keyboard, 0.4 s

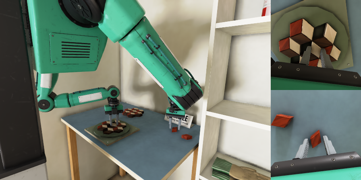R 250 423 864, 0 100 1, -94 0 34, 42. L -135 407 883, 0 100 1, 96 0 27, 28. Camera 452, 0 21 98, 100 0 0

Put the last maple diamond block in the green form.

L> f1 z14
